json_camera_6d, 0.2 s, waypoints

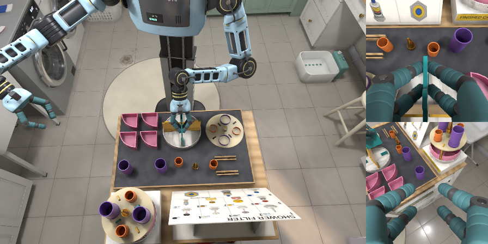R -475 -5 774, 62 64 45, -50 77 -40, 30, tips 19 -23 131, 19 23 131, -19 23 131, -19 -23 131. L -7 26 955, 4 91 42, -100 4 1, 0, tips 19 5 131, 19 -9 131, -19 -8 131, -19 6 130. Base. Camera 1034, -1 -47 -88
{"right": {"position": [-0.475, -0.005, 0.774], "rotation": [0.603, -0.024, -0.797, -0.498, 0.769, -0.400], "gripper": 0.030, "thumb": [0.019, -0.023, 0.131], "index": [0.019, 0.023, 0.131], "middle": [-0.019, 0.023, 0.131], "ring": [-0.019, -0.023, 0.131]}, "left": {"position": [-0.007, 0.026, 0.955], "rotation": [0.005, 0.420, -0.907, -0.999, 0.042, 0.014], "gripper": 0.000, "thumb": [0.019, 0.005, 0.131], "index": [0.019, -0.009, 0.131], "middle": [-0.019, -0.008, 0.131], "ring": [-0.019, 0.006, 0.130]}, "base": [0.000, 0.000, 0.000]}

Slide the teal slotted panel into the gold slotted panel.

{"right": {"position": [-0.475, -0.005, 0.774], "rotation": [0.604, -0.024, -0.797, -0.498, 0.769, -0.400], "gripper": 0.030, "thumb": [0.019, -0.023, 0.132], "index": [0.019, 0.023, 0.131], "middle": [-0.019, 0.023, 0.131], "ring": [-0.019, -0.023, 0.131]}, "left": {"position": [-0.007, 0.028, 0.961], "rotation": [0.005, 0.422, -0.907, -0.999, 0.041, 0.014], "gripper": 0.000, "thumb": [0.019, -0.014, 0.119], "index": [0.019, 0.020, 0.112], "middle": [-0.019, 0.021, 0.111], "ring": [-0.019, -0.021, 0.112]}, "base": [0.000, 0.000, 0.000]}
